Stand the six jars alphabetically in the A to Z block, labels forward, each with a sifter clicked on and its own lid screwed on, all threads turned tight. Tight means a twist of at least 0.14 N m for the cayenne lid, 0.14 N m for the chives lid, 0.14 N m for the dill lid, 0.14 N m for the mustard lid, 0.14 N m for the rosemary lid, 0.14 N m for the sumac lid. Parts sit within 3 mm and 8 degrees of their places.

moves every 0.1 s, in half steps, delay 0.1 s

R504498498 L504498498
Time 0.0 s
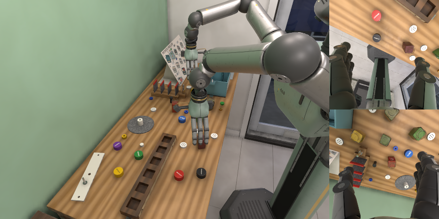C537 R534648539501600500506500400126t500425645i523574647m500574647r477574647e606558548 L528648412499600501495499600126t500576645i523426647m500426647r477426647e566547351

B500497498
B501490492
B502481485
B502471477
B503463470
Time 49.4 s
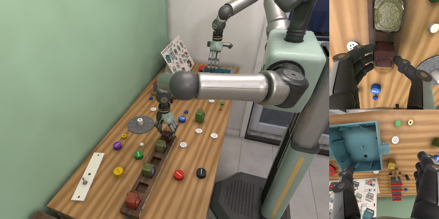C537 R576648566500600500464500407126t500425645i523574647m500574647r477574647e644548583 L494693456500600500407500536041t500529645i523472646m500471646r477472646e515586394

hold
L502500499t500495499i500502500m500504500r500503500
Lt500501500i500501500m500501500r500501500
Li500499500m500499500r500499500
hold
Lt500501500i500498500m500498500r500498500
L503496496i500498500m500498500r500498500
L503482496t500505500i500495500m500495500r500495500
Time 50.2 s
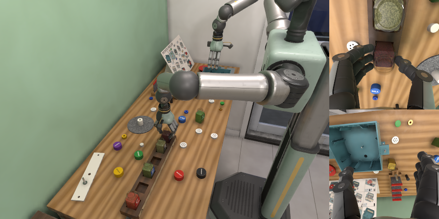C537 R576648566500600500464500407126t500425645i523574647m500574647r477574647e644548583 L494693456500600500407500536044t500531645i523471646m500469647r477470646e515586394

L502462499t500509500i500493500m500494500r500493500
L505438502500502500500t500507500
L513424507
L533438526500506500500
L557462547499510498500
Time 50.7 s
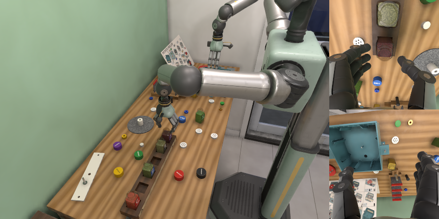C537 R576648566500600500464500407126t500425645i523574647m500574647r477574647e644548583 L495679458499600500407499537057t500538645i523464646m500464647r477464646e516578393

L577484564499514498500e499486556
L590494576500516500500e499490570
L594498580500516500500e500498576
L596500579500518500500e504502583
L595500578502518499500e509502585
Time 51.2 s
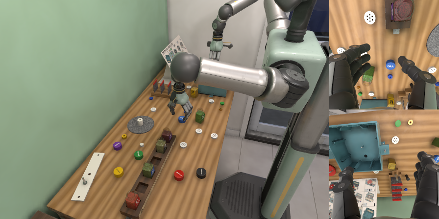C537 R576648566500600500464500407126t500425645i523574647m500574647r477574647e644548583 L518676477500600500413500550058t500539645i523464646m500463647r477463646e517576412

L593500578502516499500
L588506572500516500500
L582514566500516500500
L560524548502510499500
L538528530502506499500
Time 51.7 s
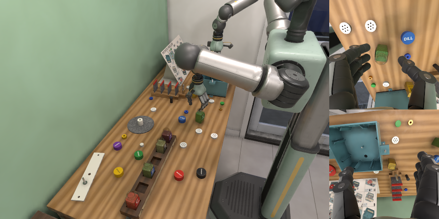C537 R576648566500600500464500407126t500425645i523574647m500574647r477574647e644548583 L542679497500600499422500562058t500539645i523464646m500463647r477463646e522579434

L517520512
hold
hold
L503498496
hold
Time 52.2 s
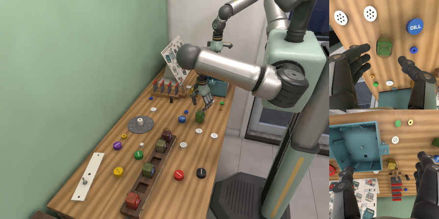C537 R576648566500600500464500407126t500425645i523574647m500574647r477574647e644547583 L545682500500600500423500564058t500539645i523464646m500463647r477463646e522581437

L501510497
L501524497
L501542497
L501554497
L502546499
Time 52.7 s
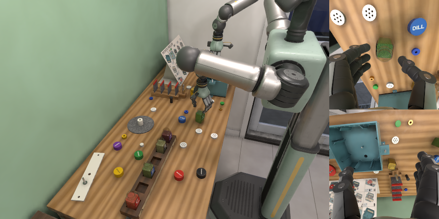C537 R576648566500600500464500407126t500425645i523574647m500574647r477574647e644548583 L545690500500600500423500564058t500539645i523464646m500463647r477463646e522587439

L501530497
L501514497
Le502496504
hold
hold
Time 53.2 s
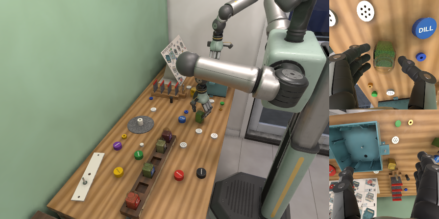C537 R576648566500600500464500407126t500425645i523574647m500574647r477574647e644547583 L545696500500600500423500564058t500539645i523464646m500463647r477463646e522588440

Lt500498500i500501500m500502500r500502500
Lt500495500i500505500m500505500r500505500
Lt500491500m500509500r500508500
Lt500495500m500505500r500505500
L502498499500502500500t500495500i500504500m500505500r500505500
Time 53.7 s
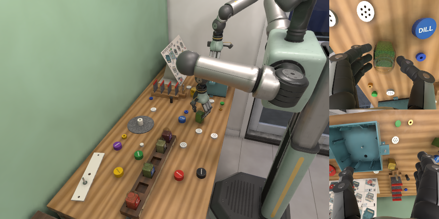C537 R576648566500600500464500407126t500425645i523574647m500574647r477574647e644547583 L545696500500600500423500564047t500534645i523468646m500469647r477468646e522588440

Lt500495500i500504500m500504500r500504500
L501498497i500504500
Lt500499500i500499500m500501500r500500501
Lt500495499i500501500m500503499r500501500
Lt500491498i500503500m500505499r500504499
L500496496t500489497m500506498
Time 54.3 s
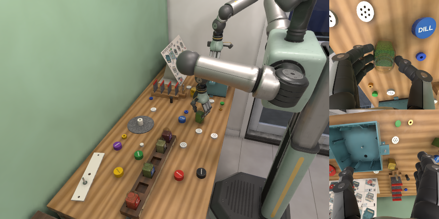C537 R576648566500600500464500407126t500425645i523574647m500574647r477574647e644547583 L545696500500600500423500564042t500530645i523471646m500471647r477472647e522588440

L495484485500498500500t500489497i500505499m500508498r500506498
L482464469t500489497i500505499m500509498r500506499
L464432442501496502500
L448404419500492500500
L441388404500492500500
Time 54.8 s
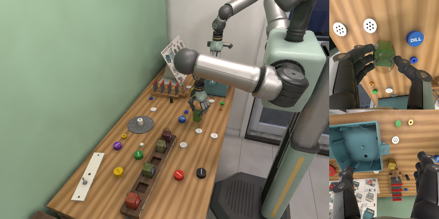C537 R576648566500600500464500407126t500425645i523574647m500574647r477574647e644547583 L537682489500600500421500561040t500529645i523472646m500471647r477473646e518579425

L437390397500492500500e502426376
L434406396500492500500e517422379
L435434398499492498500e523442390
L436464400499492498500
L433486397498492501500
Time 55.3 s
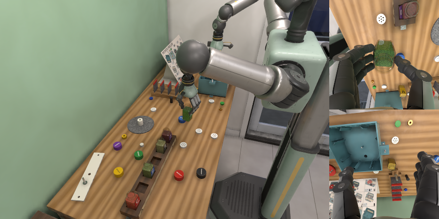C537 R576648566500600500464500407126t500425645i523574647m500574647r477574647e644548583 L519661462500600501417500555040t500529645i523472646m500471647r477473646e522563392

L432498396498492501500
L432498396500490500500e519510419
L435498398500490500500
L438498399498492501500
L436498400498492501500
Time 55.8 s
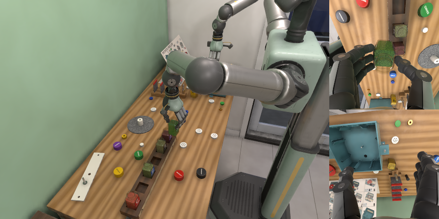C537 R576648566500600500464500407126t500425645i523574647m500574647r477574647e644548583 L500661434500600500413500549040t500529645i523472646m500471647r477473646e527567369

L435496403500492500500
L435498398498492501500e520510456
L436498400499492503500e519506466
L435496398499492503500
L437496402500492500500
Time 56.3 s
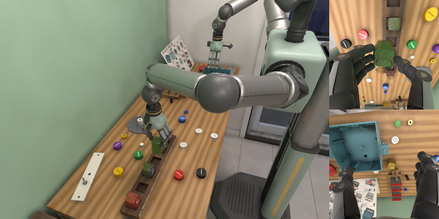C537 R576648566500600500464500407126t500425645i523574647m500574647r477574647e644548583 L482661406500600501409500542040t500529645i523472646m500471647r477473646e533571356

L435500403500492500500
L441510409498492501500
L452532428498494501500
L469556451499496503500
L485580474
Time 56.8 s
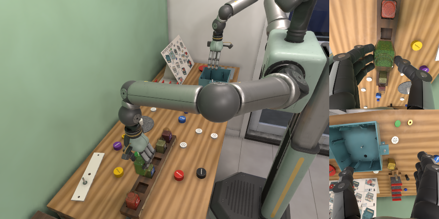C537 R576648566500600500464500407126t500425645i523574647m500574647r477574647e644548583 L467668384501600501407500536040t500529645i523472646m500471647r477473646e532577354

L495590491e482554505
L500570500e487548502
L504546503e489534505
L504518503e494514505
hold
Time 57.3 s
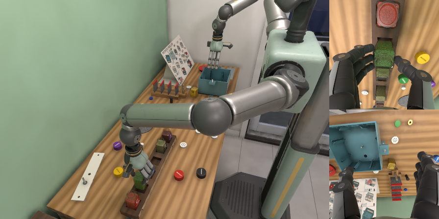C537 R576648566500600500464500407126t500425645i523574647m500574647r477574647e644548583 L466685383500600500407500536040t500529645i523472646m500471647r477473646e529586355

hold
hold
hold
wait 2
L505496502
hold
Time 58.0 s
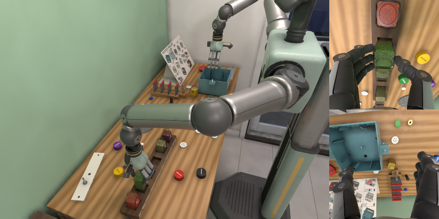C537 R576648566500600500464500407126t500425645i523574647m500574647r477574647e644548583 L466685383500600500407500536040t500529645i523472646m500471647r477473646e529586354

hold
hold
L503500501
L500502500
L500504500500502500500
L500504500
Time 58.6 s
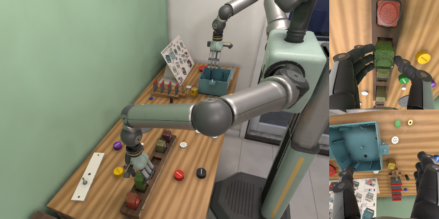C537 R576648566500600500464500407126t500425645i523574647m500574647r477574647e644548583 L466685383500600500407500536040t500529645i523472646m500471647r477473646e529586354

L502504499500502500500
L502504499
L502504499
L502506499
L503508501
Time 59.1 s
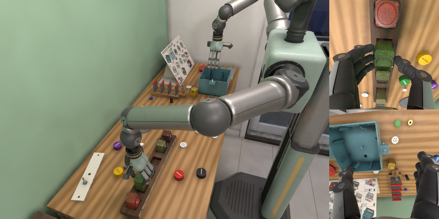C537 R576648566500600500464500407126t500425645i523574647m500574647r477574647e644548583 L466688383500600500407500537040t500529645i523472646m500471647r477473646e528588355

L503508501
L503506501e496510504
L503506501e496516502
L503508501e496516502
L502508499
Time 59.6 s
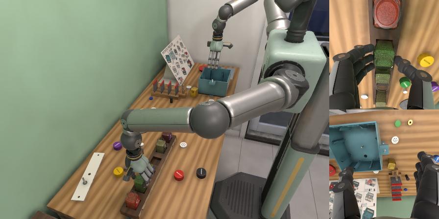C537 R576648566500600500464500407126t500425645i523574647m500574647r477574647e644548583 L466691383500600500407500537040t500529645i523472646m500471647r477473646e528591355

L502508499
L503506501
L503508501
L503508501
L504496500
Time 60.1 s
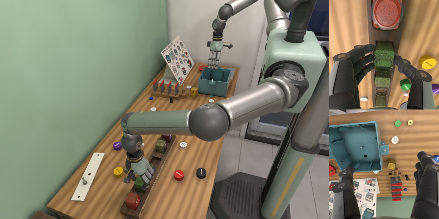C537 R576648566500600500464500407126t500425645i523574647m500574647r477574647e644548583 L466693383500600500407500537040t500529645i523472646m500471647r477473646e528592355

hold
hold
L502498499
hold
hold
Lt500491498m500507499r500504500
